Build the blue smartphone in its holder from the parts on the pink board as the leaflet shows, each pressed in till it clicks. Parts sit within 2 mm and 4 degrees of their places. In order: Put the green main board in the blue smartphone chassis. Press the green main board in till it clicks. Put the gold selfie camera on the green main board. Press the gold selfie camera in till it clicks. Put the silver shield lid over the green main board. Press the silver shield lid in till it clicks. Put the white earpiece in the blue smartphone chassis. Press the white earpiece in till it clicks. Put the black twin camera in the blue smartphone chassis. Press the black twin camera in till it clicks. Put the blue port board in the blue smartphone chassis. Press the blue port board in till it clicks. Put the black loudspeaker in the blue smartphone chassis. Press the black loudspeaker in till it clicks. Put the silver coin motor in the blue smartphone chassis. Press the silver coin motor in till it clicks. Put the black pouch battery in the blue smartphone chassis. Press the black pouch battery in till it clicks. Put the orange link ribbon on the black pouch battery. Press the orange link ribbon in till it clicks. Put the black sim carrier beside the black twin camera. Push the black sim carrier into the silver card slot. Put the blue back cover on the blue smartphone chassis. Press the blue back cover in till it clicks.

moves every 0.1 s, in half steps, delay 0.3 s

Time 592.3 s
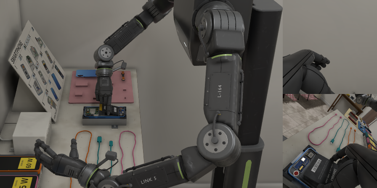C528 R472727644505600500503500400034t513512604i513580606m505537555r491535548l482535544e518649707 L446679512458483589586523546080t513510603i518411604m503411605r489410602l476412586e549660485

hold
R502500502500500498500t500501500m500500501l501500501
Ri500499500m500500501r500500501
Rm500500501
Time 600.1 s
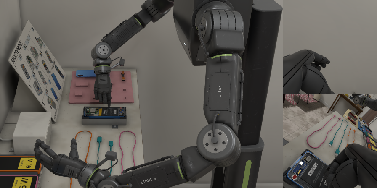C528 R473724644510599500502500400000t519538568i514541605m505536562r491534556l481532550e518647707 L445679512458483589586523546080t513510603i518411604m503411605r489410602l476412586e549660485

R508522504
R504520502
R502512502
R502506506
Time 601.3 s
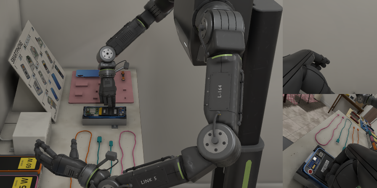C528 R477729648510599500502500400000t518537568i514540605m505536562r491534556l481532550e520648708 L446679512458483589586523546080t513510603i518411604m503411605r489410602l476412586e548660485

hold
hold
hold
hold
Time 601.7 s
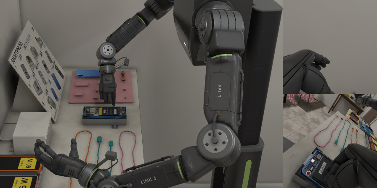C528 R477726648510599500502500400000t518537568i514540605m505536562r491534556l481532550e520645709 L446679512458483589586523546080t513510603i518411604m503411605r489410602l476412586e549660485

hold
R492500490
R479500481
R465500470
R458500466
R458502466e467524470
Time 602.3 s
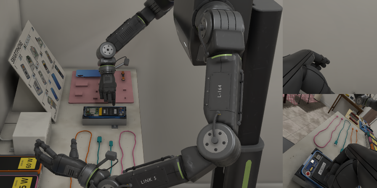C528 R475726647510599500502500400000t518537568i514540605m505536562r491534556l481532550e519646708 L446679512458483589586523546080t513510603i518411604m503411605r489410602l476412586e549660485

R465506470
R477512479
R490518490
R498518496
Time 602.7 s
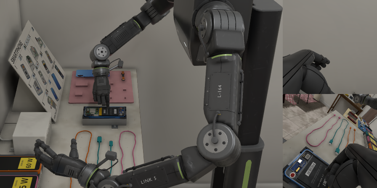C528 R469726642510599500502500400000t518537568i514540605m505536562r491534556l481532550e514651704 L445679512457483589586522546080t513510603i518411604m503411605r489410602l476412586e548659485

R502516500
R502510498
R500506496
R500502494
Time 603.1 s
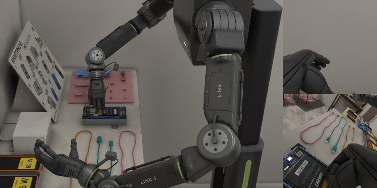C528 R467729640510599500503500400000t518537568i514540605m505536562r491534556l481532550e513653701 L446679512458483589586523546080t513510603i518411604m503411605r489410602l476412586e549659485

R498502492
hold
R500498496i499503501
R502484500
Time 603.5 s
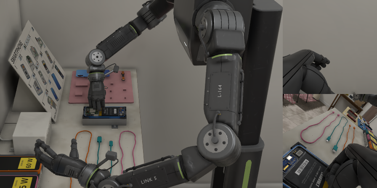C528 R467729639510599500502500400000t518537568i515538604m505536562r491534556l481532550e513654700 L446679512458483589586523546080t513510603i518411604m503411605r489410602l476412586e548659485

R502472500i499504501
R502472502
Ri500501500
hold
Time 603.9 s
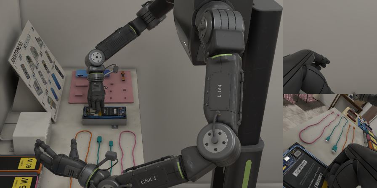C528 R467728638510599500502500400000t518537568i514540605m505536562r491534556l481532550e513653701 L445679512458483589586522546080t513510603i518411604m503411605r489410602l476412586e548659485

R502496500i500501500
Ri500501500
Ri500501500
R508500508i500501500
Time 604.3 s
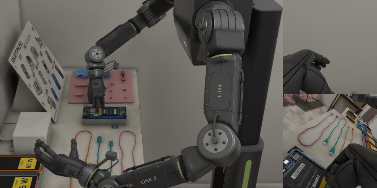C528 R467726638510599500502500400000t518537568i515538604m505536562r491534556l481532550e513652702 L446679512458483589586523546080t513510603i518411604m503411605r489410602l476412586e549659485

R523500521i500501500
R531504529
R531514527i500501500
R521520519
R512524509
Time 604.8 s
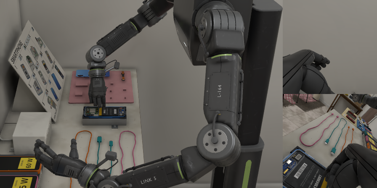C528 R470726641510600500502500400000t518537568i515537604m505536562r491534556l481532550e515650704 L446679512458483589586523546080t513510603i518411604m503411605r489410602l476412586e548659485

R506522504i500501500
R504520500
R502516500
R502516502
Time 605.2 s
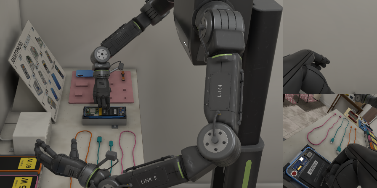C528 R471729643510599500502500400000t518537568i515537604m505536562r491534556l481532550e516651704 L446679512458483589586523546080t513510603i518411604m503411605r489410602l476412586e548659485

R502516504i499503501
Ri499504502
R502508504i499506502
R502496506
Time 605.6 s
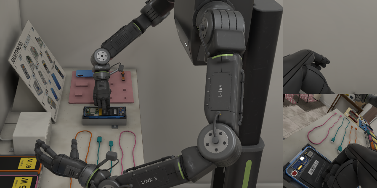C528 R472730643510599500502500400000t517536568i516535603m505536562r491534556l481532550e516651703 L446679511458483589586523546080t513510603i518411604m503411605r489410602l476412586e548659485

R502486506i498509503
R502476506i498509503
R502474502i498507502
Ri500499500
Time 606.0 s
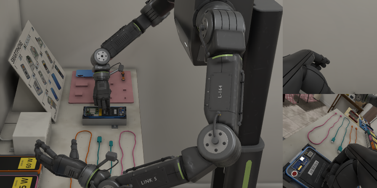C528 R471729643510599500502500400000t518537568i514541605m505536562r491534556l481532550e516651704 L445679512458483589586522546080t513510603i518411604m503411605r489410602l476412586e548660485

Ri501497499
Ri501496499
hold
hold
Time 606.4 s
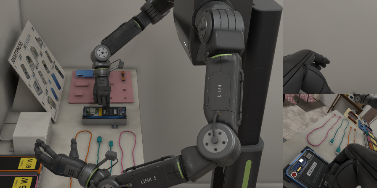C528 R472726643510599500502500400000t518537568i514543605m505536562r491534556l481532550e516649705 L446679512458483589586523546080t513510603i518411604m503411605r489410602l476412586e549659485

hold
R502498500e510514496
Re522528489
Re533542480
Re539548474
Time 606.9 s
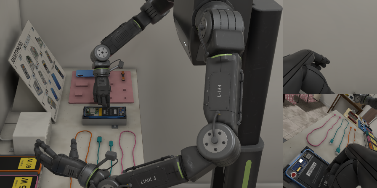C528 R471726643510599500502500400000t518537568i515541605m505536562r491534556l481532550e517649705 L445679512458483589586523546080t513510603i518411604m503411605r489410602l476412586e549659485

Re541550468
hold
hold
hold
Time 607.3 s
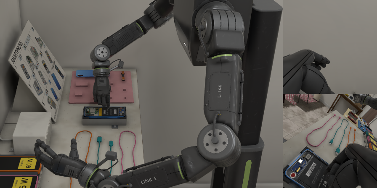C528 R471726643510599500503500400000t518537568i515541605m505536562r491534556l481532550e522656702 L446679512458483589586523546080t513510603i518411604m503411605r489410602l476412586e549660485

hold
hold
Rt500500503i499503501
Rt499498516i498516503
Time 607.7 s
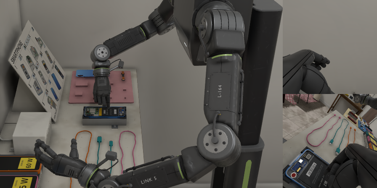C528 R471726643510599500502500400000t518537568i515541605m505536562r491534556l481532550e524659700 L445679512458483589586523546080t513510603i518411604m503411605r489410602l476412586e548659485

Rt497482533i498533503l501500500
Rt496462532i499541498
Rt497459519i500534496
Rt498469504
Rt499485498
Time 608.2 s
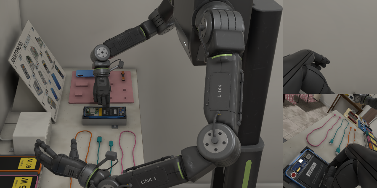C528 R471726643510599500502500400019t515521600i513570608m505536562r491534556l482532550e524659700 L446679512458483589586523546080t513510603i518411604m503411605r489410602l476412586e549660485

hold
hold
R502496508500504500500
R505492520500510500500i500499500
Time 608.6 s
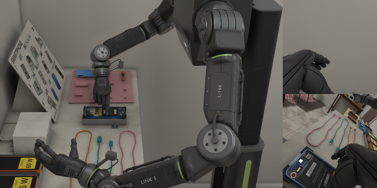C528 R471726643510599500502500400060t513490603i513589604m505536562r491534556l482532550e524659700 L446679512458483589586523546080t513510603i518411604m503411605r489410602l476412586e549659485

R508492542500522498500t500506501i500494501
R511494562498532498500t500509500i500490498
R514498581498542496500t500512495i500486490
R517498597498550496500t500513488i500487487
R521500613498558496500t500511488i500490490e564448543
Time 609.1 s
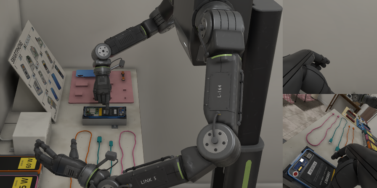C528 R472725647511599500495500400055t513493604i513585605m505536562r491534556l482532550e528656704 L445679512458483589586522546080t513510603i518411604m503411605r489410602l476412586e549659485

R522500625498564496500t501511492i501490496
R522500631498568496500t501510496i501490499
R522500635498570496500t501509498i502489500
R524500635498570498500t501510499i501495500
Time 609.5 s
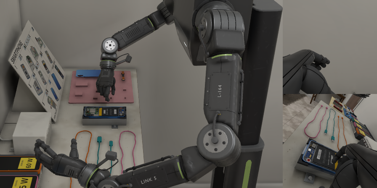C528 R475725662512599494467499405030t513509593i513567592m505536562r491534556l482532550e537647711 L446679512458483589586523545080t513510603i518411604m503411605r489410602l476412586e549660485

R524500637496570498500i500496500
R526500637496570498500t499496500i500499499m500500499r500500499l501501499
R526500637496570498500t499496500i500498500m500501500r500501500l501500500
R526502631496568498500t500501500r500500501
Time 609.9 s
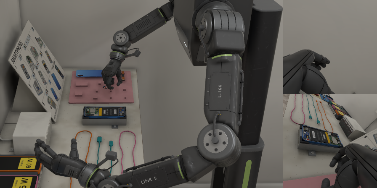C528 R478725684511599488434498425012t514521590i515557592m505536562r491534556l482532550e549641714 L446679512458483589586523545080t513510603i518411604m503411605r489410602l476412586e548660485

R524502625496566500500t501503500m500500501r500500501e539502488
R523502613498560500500t501504500e530502491
R521502601498554500500t500501499i500498499m500500499r500500499l500500499
R518512585498546500500m500500498r500500498
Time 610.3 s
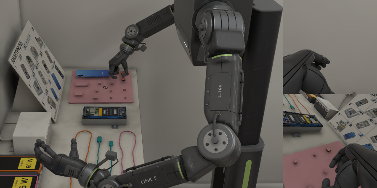C528 R481725708505598481408496460011t514522590i515555592m505537562r492534556l482532550e558641712 L446679512458483589586523545080t513510603i518411604m503411605r489410602l476412586e548660485

R513524565498536500500t500499500i500499500m501500500r500500499
R510536544500524500500t500501500i500499500m501500500
R505538522500514500500m500500499r500500499l500501499
R504532508t500502500i500501500m499500501r500500501l500500501
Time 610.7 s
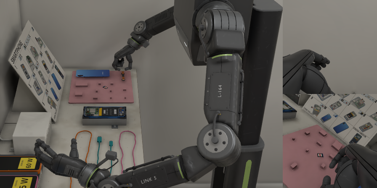C528 R484726722499598479401496484010t514523590i515554591m505537561r492534555l482532550e561643710 L446679512458483589586523546080t513510603i518411604m503411605r489410602l476412586e548660485

hold
hold
hold
hold
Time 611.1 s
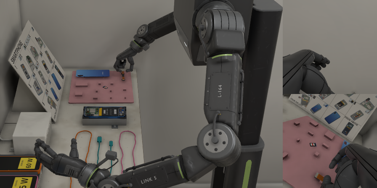C528 R484732726498598478400496492008t514524590i515554591m505536562r492534555l482533550e559648708 L446679512458483589586523546080t513510603i518411604m503411605r489410602l476412586e548660485

hold
hold
hold
R500498498
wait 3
R502506490
R503512480500502502500
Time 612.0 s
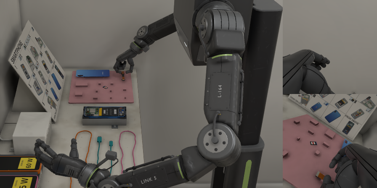C528 R484732726498598479400496492008t514524590i515554591m505536562r492534555l482532550e559648708 L446679512458483589586523546080t513510603i518411604m503411605r489410602l476412586e548660485

R503522476
R503530480
R501530488500502502500
R502526494
R500516498
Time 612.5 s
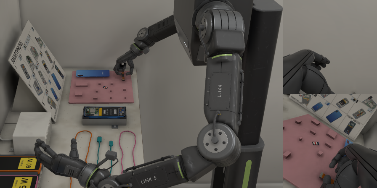C528 R484735723497598479400495493008t514524590i515554591m505536562r492534555l482532550e560650706 L446679512458483589586523546080t513510603i518411604m503411605r489410602l476412586e548660485

hold
hold
hold
hold
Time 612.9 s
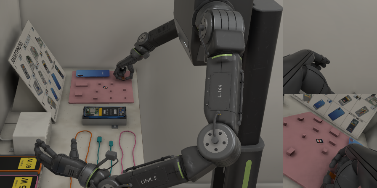C528 R484739722496598479400495494008t514524590i515554591m505536562r492534555l482532550e559653704 L446679512458483589586523546080t513510603i518411604m503411605r489410602l476412586e548660485

Rt500504500i500495500
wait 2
Rt500502500i500495500
hold
Rt500502500i501495500
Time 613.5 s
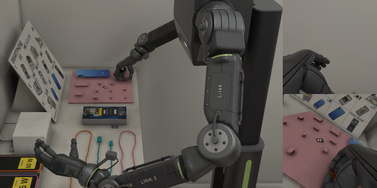C528 R484739722496598479400495494003t514527590i515551592m505536562r492534555l482532550e559653704 L446679512458483589586523546080t513510603i518411604m503411605r489410602l476412586e548660485

Rt500499500i500499499
Rt500501499i500498498m500500498r500500498l500501498
Rl501500498
Rt501504498i501497499m500500497r500500497l501500498
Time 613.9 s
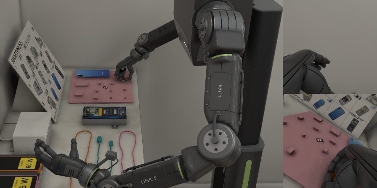C528 R484739722496598479400495494001t514528591i516547592m505536562r492534555l482532550e559653704 L446679512458483589586523546080t513510603i518411604m503411605r489410602l476412586e548660485

R502492500t501504499l500500498
R502482500m500500498
R502464496500498500500t500503499i500497499r500501499l500501499e513468519
R501450488500494500500m500500499r500501499e519456525
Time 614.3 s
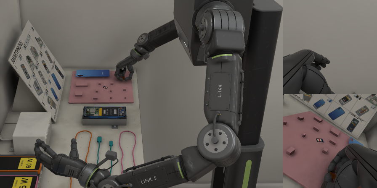C528 R484739722496598479400495494001t515528590i516547592m505536560r492534553l482533548e559653704 L446679512458483589586523546080t513510603i518411604m503411605r489410602l476412586e548660485

R501444472500484500500e519450525
R502448456498476500500e515458521
R501458442498466500500e507466518
R501468434498462500500
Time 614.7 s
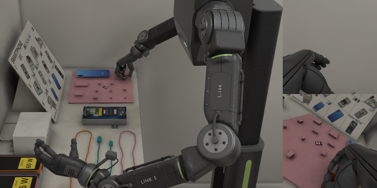C528 R484733721497598479400495492001t514528591i515547592m505536558r492534552l482534547e561647707 L446679512458483589586523546080t513510603i518411604m503411605r489410602l476412586e548660485

R499478428500458500500
R499486426500456500500
R501492426500456500500
R501496426498456500500
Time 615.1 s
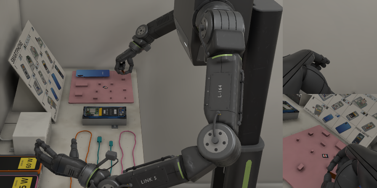C528 R484726711501598479404495472001t514528591i515547592m505536558r492534551l482534547e562642710 L446679512458483589586523546080t513510603i518411604m503411605r489410602l476412586e548660485

R501496426498456500500e474498509
R500498424498456500500e470498509
R498498424500456500500
R500498424500456500500
